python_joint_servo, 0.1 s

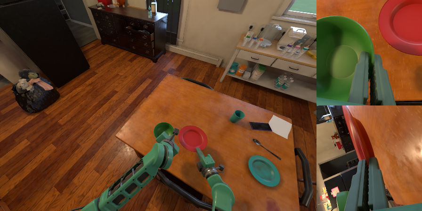R joints -6 -14 29 68 73 -44 30, 569 -46 921, 69 61 -39, -29 -26 -92, 3. L joints -22 -15 26 96 137 83 -22, 524 106 988, 65 7 -75, -24 -92 -30, 6. Torso joints 504. Base. Camera 263 38 1639, 51 31 -80, 52 -86 0
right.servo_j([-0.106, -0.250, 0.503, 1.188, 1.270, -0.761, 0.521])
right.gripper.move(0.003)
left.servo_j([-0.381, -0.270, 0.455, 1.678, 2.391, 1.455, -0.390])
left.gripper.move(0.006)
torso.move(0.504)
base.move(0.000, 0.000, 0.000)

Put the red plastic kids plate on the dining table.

right.servo_j([-0.128, -0.208, 0.403, 1.131, 1.395, -0.725, 0.336])
right.gripper.move(0.000)
left.servo_j([-0.326, -0.222, 0.421, 1.610, 2.448, 1.368, -0.385])
left.gripper.move(0.001)
